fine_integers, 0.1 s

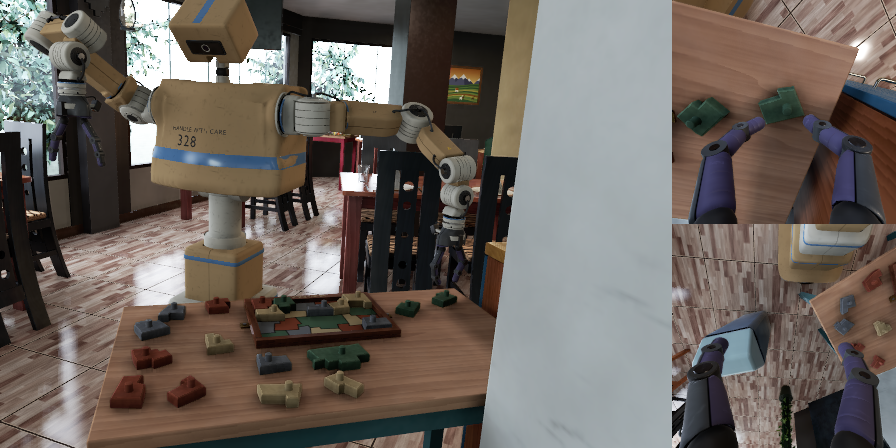R 358 -196 1089, 0 0 -100, 0 100 0, 126, tips 0 -74 146, 0 74 147. L -55 670 791, 1 -1 -100, -76 66 -1, 44, tips 0 31 146, 0 -30 146. Base. Camera 1349 796 1261, -92 -30 -23, -32 95 5
35829,-19634,108936,-13,-31394,4,12610,0,-7440,14612,0,7364,14674,-5543,67000,79122,-13027,28537,-183,4449,0,3082,14618,0,-3027,14638,0,0,0

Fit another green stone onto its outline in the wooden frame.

35844,-19631,108943,-9,-31390,-6,12610,0,-7436,14613,0,7360,14675,-6032,67237,78561,-13400,28367,-54,4484,0,3144,14604,0,-3037,14632,17,-10,0
